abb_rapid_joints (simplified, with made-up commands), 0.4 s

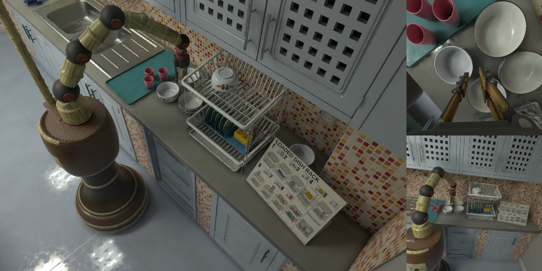R joints 16 33 14 84 4 54 102, 650 -159 142, -6 7 -100, 86 -50 -9, 28. Torso joints 270. Base. Camera -260 -1282 1424, 43 44 -79, 71 -70 0
MoveAbsJ [15.9,33.1,13.9,83.6,3.9,53.6,101.9], v10, fine, tool0;
g_MoveTo 28.0;
Set_torso [270.3];
Set_base [0.0,0.0,0.0];

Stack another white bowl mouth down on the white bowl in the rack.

MoveAbsJ [14.3,36.0,14.0,81.5,2.3,55.0,104.2], v80, fine, tool0;
